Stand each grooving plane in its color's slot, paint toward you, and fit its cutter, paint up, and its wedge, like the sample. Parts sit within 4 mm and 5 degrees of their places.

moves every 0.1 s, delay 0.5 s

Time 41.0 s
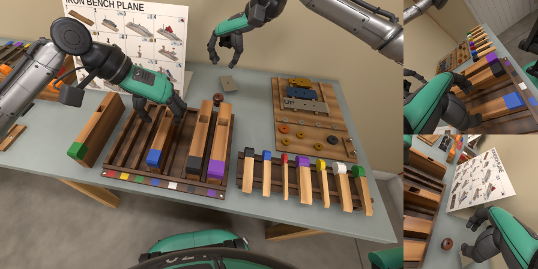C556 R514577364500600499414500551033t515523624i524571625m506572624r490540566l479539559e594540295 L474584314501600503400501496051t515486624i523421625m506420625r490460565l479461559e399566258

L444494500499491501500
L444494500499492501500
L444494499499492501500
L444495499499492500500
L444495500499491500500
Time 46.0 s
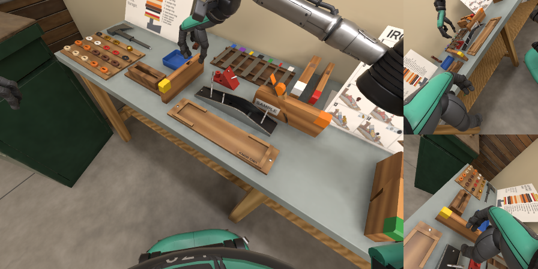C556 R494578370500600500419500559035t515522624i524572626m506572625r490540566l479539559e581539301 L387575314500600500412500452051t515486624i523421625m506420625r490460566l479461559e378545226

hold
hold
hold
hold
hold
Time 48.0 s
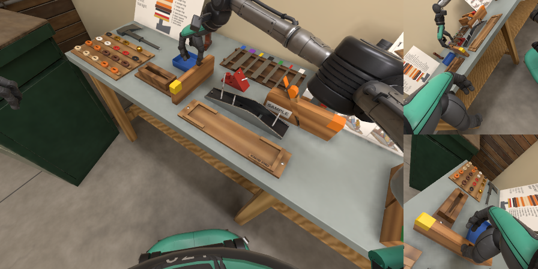C556 R492591387500600500419500559035t515522624i524572626m506572625r490540566l479539559e560543305 L386575314500600500412500452051t515486624i523421625m506420625r490460566l479461559e375545226

R501520500
R501519500
R501515500
R500509500
hold
hold
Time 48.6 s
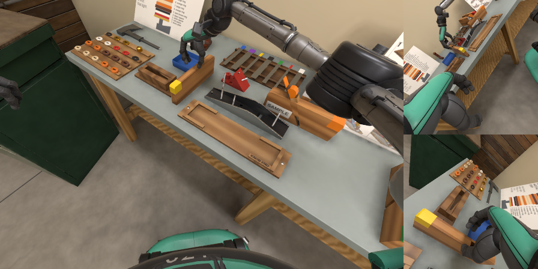C556 R493596387500600500419500559035t515522624i524572626m506572625r490540566l479539559e560545305 L386575314500600500412500452051t515486624i523421625m506420625r490460566l479461559e375545226

Rt500502500i500496500m500497500
Rt500508500i500494500m500491500
Rt500511500i500493500m500489500
Rt500504501i500493500m500494500
Rt500499500i500498500m500499500
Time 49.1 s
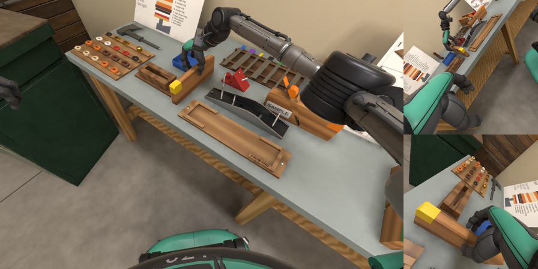C556 R493603387500600500420500559035t515522624i524572626m506572625r490540566l479539559e559548304 L386575314500600500412500452051t515486624i523421625m506420625r490460566l479461559e375545226

Rt501510497i499495498m500496497r500500499l500500499
Rt502521492i499491496m499491495r500500497l500500497
Rt503527489i498488495m499488494
Rt503525490r500500497l501501497
Rt503525491i498487496m499487495r500500497
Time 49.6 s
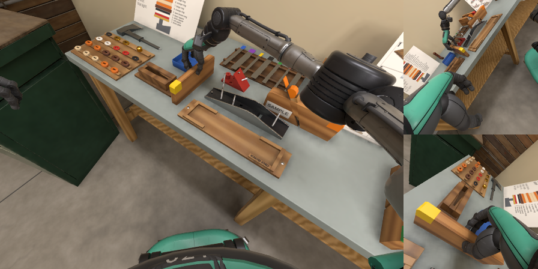C556 R493602387500600500419500559021t515528625i524564626m506564626r490540566l479539559e559548304 L386575314500600500412500452051t515486624i523421625m506420625r490460566l479461559e375545226

Rr500500497l501501498
Rr500500497l500500498
hold
Rr500501497l500500498
R500493500
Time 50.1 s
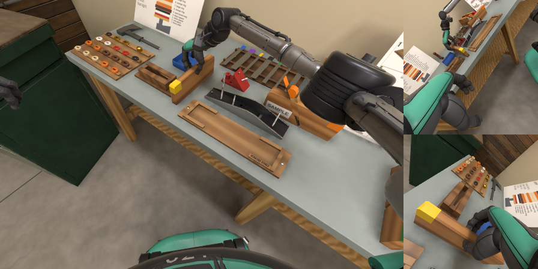C556 R493603387500600500419500559017t515531623i523563625m506563625r490540562l479540556e559548304 L386575314500600500412500452051t515486624i523421625m506420625r490460566l479461559e375545226

R500482499
R500465500t502525490r499501499l500501499e508483503
R500450500
R501442497
R501441493500499500500r500502499
R504453481500495500500
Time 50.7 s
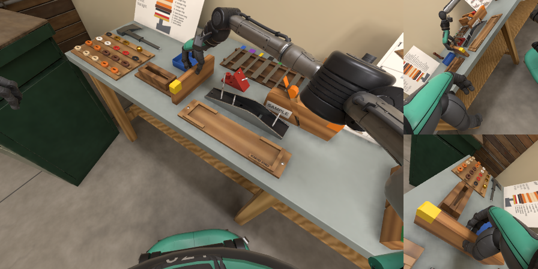C556 R493602387500600500419500559017t515530624i523563625m505563625r491541557l479540552e559548304 L386575314500600500412500452051t515486624i523421625m506420625r490460566l479461559e375545226

R507473463501490500500
R510490448501487499500e548504488
R512498442501486499500e548506485
R511499441501485500500e543506483
R511500441500485500500e538507482
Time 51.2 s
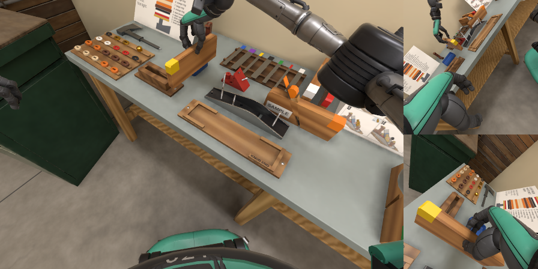C556 R493579386500600500419500559017t515531624i523563625m505563625r490542556l478541551e563538306 L386575314500600500412500452051t515486624i523421625m506420625r490460566l479461559e375545226

R510500441500485500500e534504481
R511501441500485499500e532503480
R511500441501485499500e530501480
R511500442501485500500e528501479
R510500442500485500500e526500479
